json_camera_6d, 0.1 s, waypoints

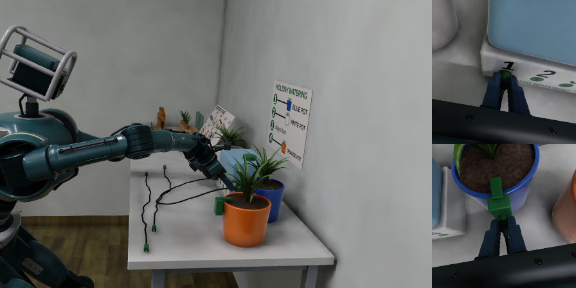R 52 150 1452, 60 74 31, 20 23 -95, 13. L -9 141 1773, 65 71 28, 18 22 -96, 13. Base. Camera 584, 8 -97 -23
{"right": {"position": [0.052, 0.150, 1.452], "rotation": [0.775, -0.632, 0.010, 0.202, 0.232, -0.952], "gripper": 0.013}, "left": {"position": [-0.009, 0.141, 1.773], "rotation": [0.741, -0.672, -0.013, 0.181, 0.218, -0.959], "gripper": 0.013}, "base": [0.000, 0.000, 0.000]}

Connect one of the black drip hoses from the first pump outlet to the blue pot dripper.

{"right": {"position": [0.051, 0.150, 1.451], "rotation": [0.776, -0.631, 0.005, 0.198, 0.236, -0.951], "gripper": 0.031}, "left": {"position": [-0.010, 0.140, 1.773], "rotation": [0.743, -0.670, -0.013, 0.179, 0.218, -0.959], "gripper": 0.030}, "base": [0.000, 0.000, 0.000]}
